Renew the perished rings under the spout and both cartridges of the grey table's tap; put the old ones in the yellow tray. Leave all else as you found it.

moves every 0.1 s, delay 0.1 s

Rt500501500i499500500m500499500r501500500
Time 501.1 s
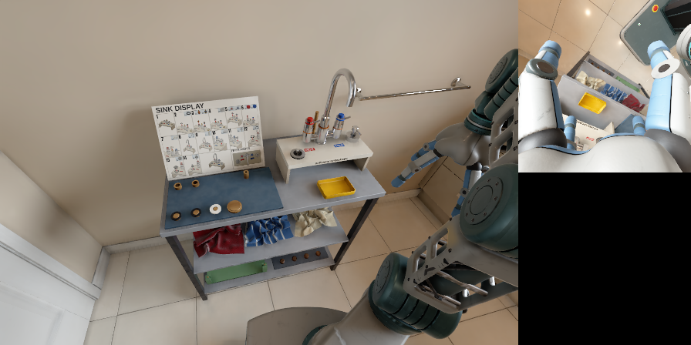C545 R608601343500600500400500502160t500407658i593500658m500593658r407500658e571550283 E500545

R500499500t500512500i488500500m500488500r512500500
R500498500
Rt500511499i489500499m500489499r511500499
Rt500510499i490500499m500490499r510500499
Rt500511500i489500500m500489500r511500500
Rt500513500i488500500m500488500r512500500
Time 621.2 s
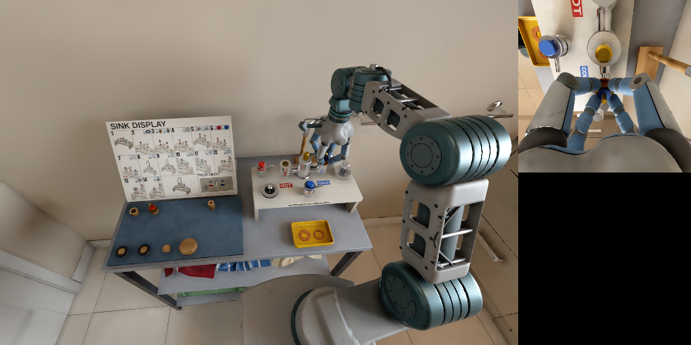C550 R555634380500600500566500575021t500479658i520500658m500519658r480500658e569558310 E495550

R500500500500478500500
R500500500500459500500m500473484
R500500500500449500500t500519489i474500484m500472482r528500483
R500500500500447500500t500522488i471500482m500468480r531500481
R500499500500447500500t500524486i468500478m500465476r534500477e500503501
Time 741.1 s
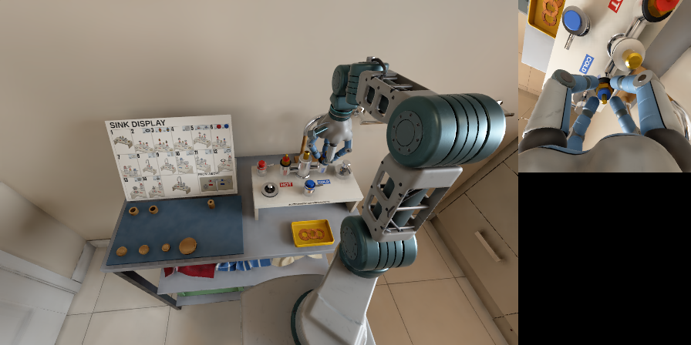C550 R555632380500600500510500599033t500474657i526500658m500526658r474500657e560549310 E495550

R500500500500448500500
R500500499500448500500
R500500500500447500500
R500500500500447500500
R500499500500448500500
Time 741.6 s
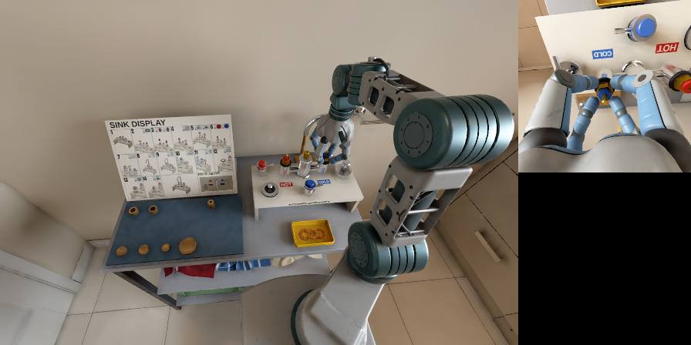C550 R555632380500600500431500572033t500474657i526500658m500526658r474500657e563550310 E495550

R500499500500448500500
R499500500500447500500
R500500500500447500500
R500499500500447500500
R500499500500447500500
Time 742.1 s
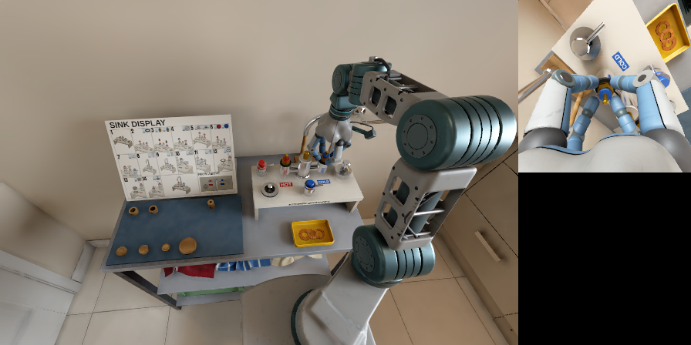C550 R555632380500600500403500474033t500474657i526500658m500526658r474500657e564550310 E495550

R500500500500451500500t500504500i495500500m500494500r505500500
R500500500501466500500
R500500500501483500500t500505500i495500500m500494500
R500500500500493500500t500505500m500494500r505500500
R500500500500496500500t500505500i500500499m500499499r505500500
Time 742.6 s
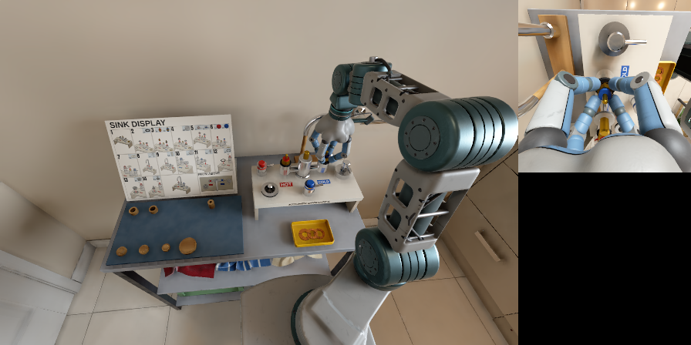C550 R555631380500600500436500423025t500478657i522500658m500521658r478500657e565550310 E495550

R500500500500497500500t500502500r501500500
R500500500500497500500t500508496i484500493m500484492r513500494
Rt500516490i472500485m500470483r525500484
R500500500500503500500r526500484
R500500500500522500500
